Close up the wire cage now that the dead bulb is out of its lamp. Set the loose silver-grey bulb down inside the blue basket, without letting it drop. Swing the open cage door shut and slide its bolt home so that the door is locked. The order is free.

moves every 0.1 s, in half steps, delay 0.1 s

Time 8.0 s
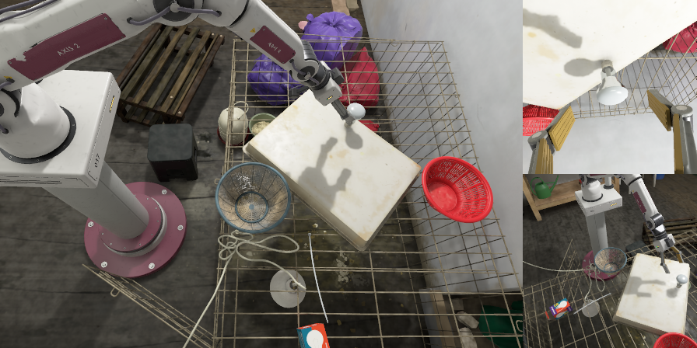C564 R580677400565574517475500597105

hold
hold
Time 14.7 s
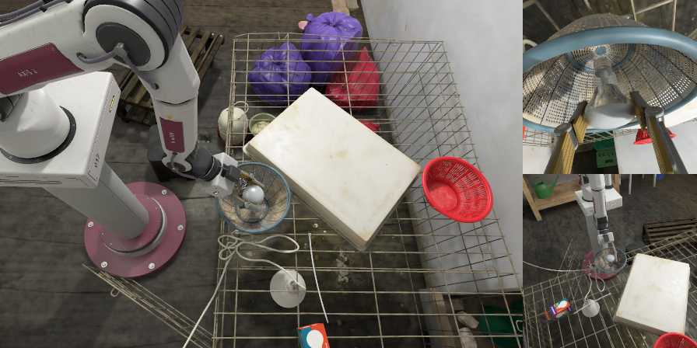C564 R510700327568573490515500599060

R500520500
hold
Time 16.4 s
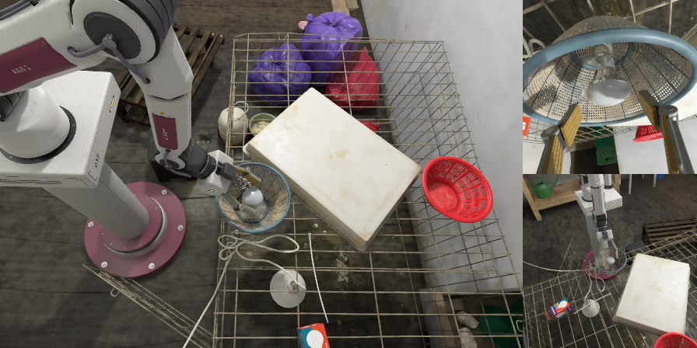C564 R505690326568573491514500599084

R414474414496474508500
R410498402497468510500
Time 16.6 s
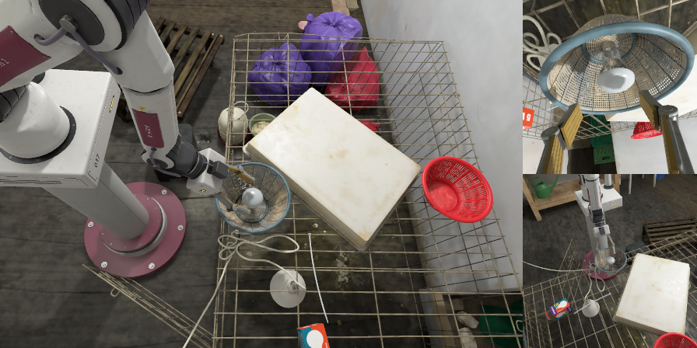C564 R499685321567574494508501600084

R410512398497466510500
R409518393497466510500
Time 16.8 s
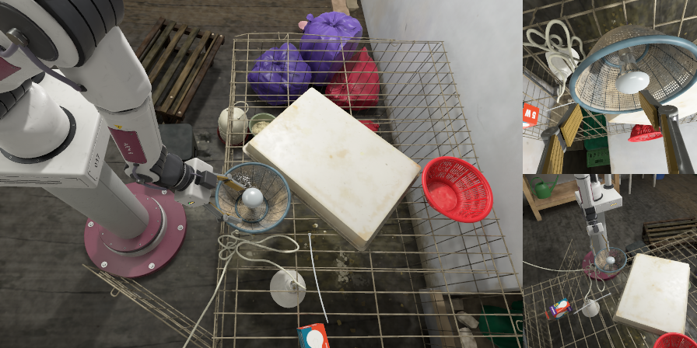C564 R494685315566575497502502600084

R406522393496466508500
R402524394496466508500
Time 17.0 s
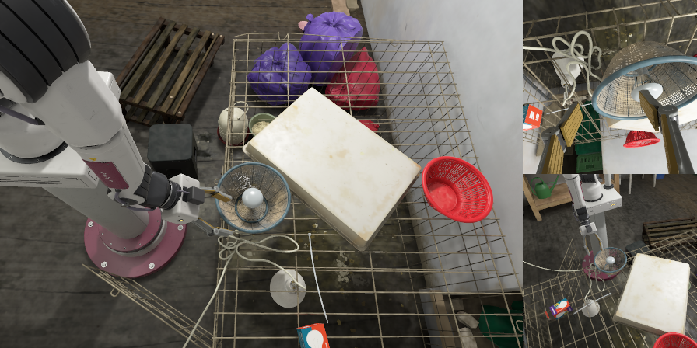C564 R485686305563577504490503599084

R397528397496466511500
R393530402496466511500
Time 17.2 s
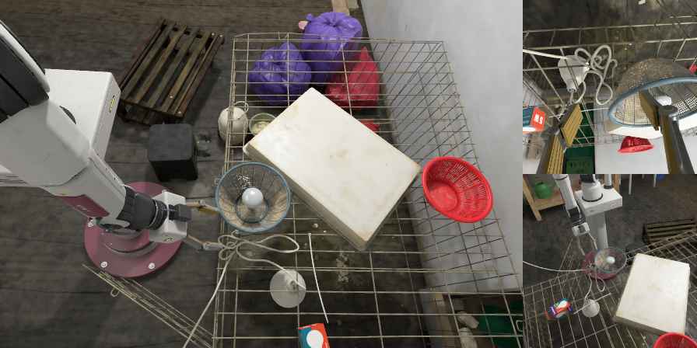C564 R478688296561579509480504598084

R388534409496468511500
R383538415496468511500
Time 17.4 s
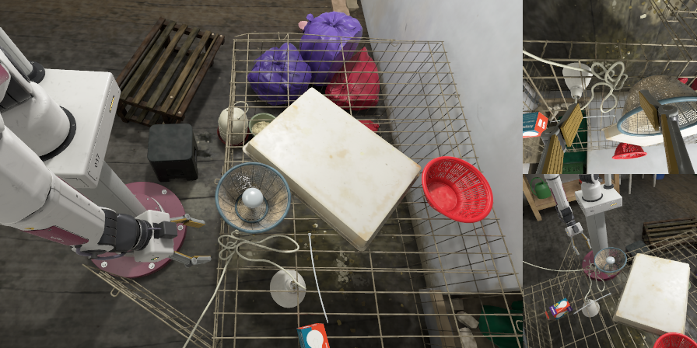C564 R472690290559580512473505596084

R379540423496468511500
R376544430494468509500
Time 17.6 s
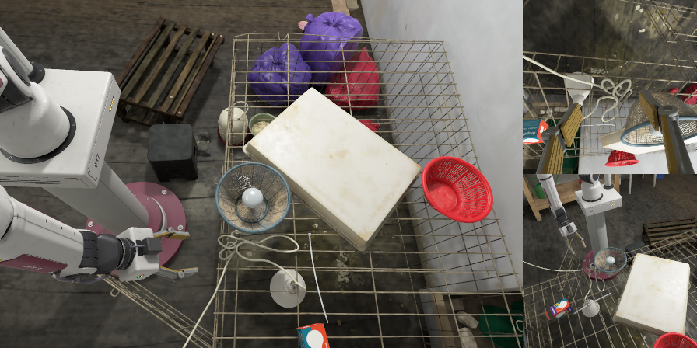C564 R460694281555582517463505593084

R372548438494470509500
R371550446496470508500
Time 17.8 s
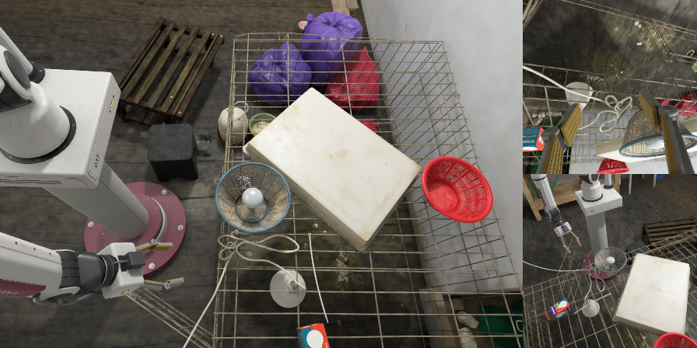C564 R450697276551583521455505589084

R368552453497472510500
R366554457497472510500
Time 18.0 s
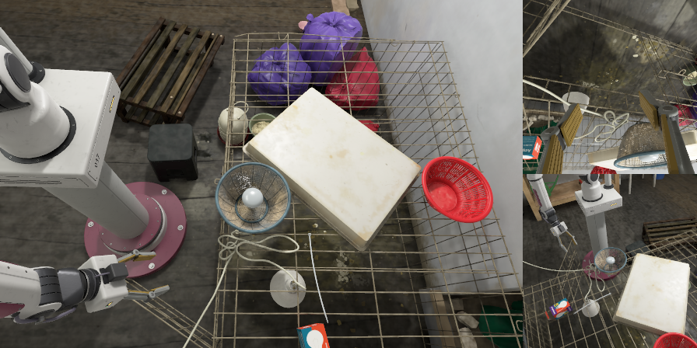C564 R440701271548584524448506585084

R366554460496472511500
R366554460496472511500
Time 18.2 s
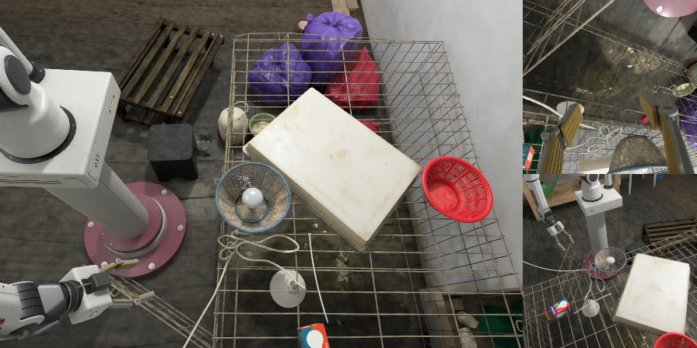C564 R430705267544586527441505581084

R369556460494472509500
R370560462496472508500
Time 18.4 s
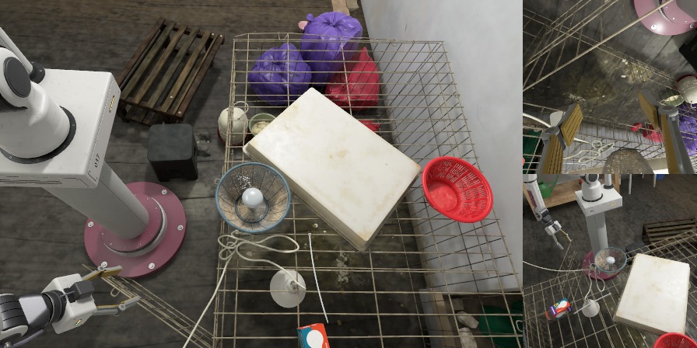C564 R419710264540587529435504576084

R377570464497474510500
R383582467497474510500
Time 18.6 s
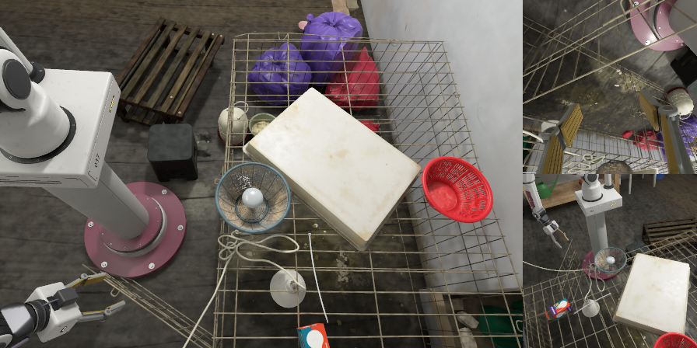C564 R409714261536588531429504571084

R400600472497474510500
R416616477496476508500
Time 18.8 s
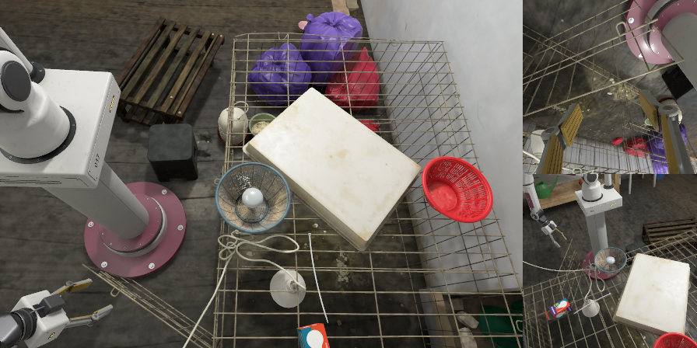C564 R399721258532589533425503566084

R441630487496478508500
R464638494496482508500
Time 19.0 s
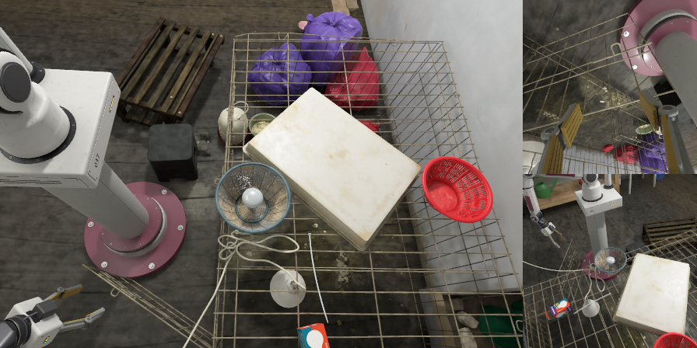C564 R392730256528590534420502560084

R481644501496486505500
R494646505496488505500
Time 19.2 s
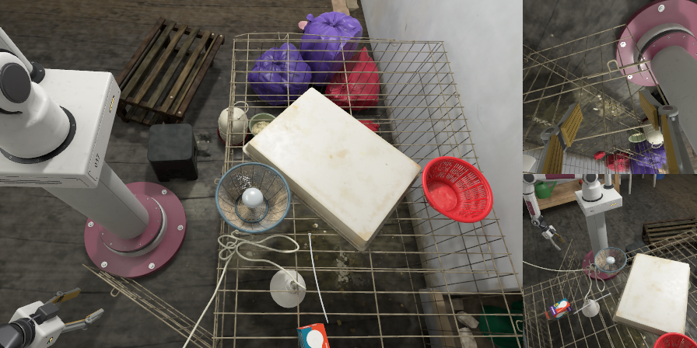C564 R389741256525590535417501556084

R503638515498490504500
R513626525497492502500
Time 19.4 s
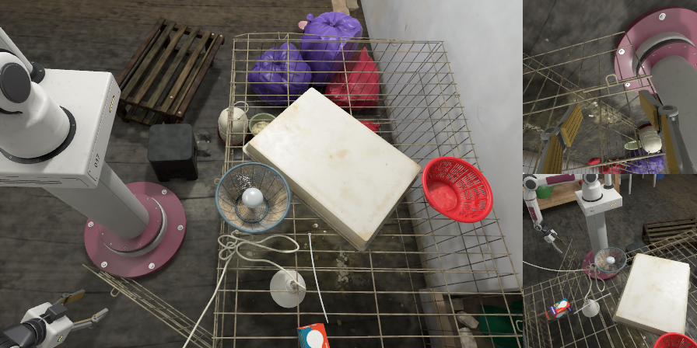C564 R389753256523591536415500553084

R519608536
R525592541497498502500
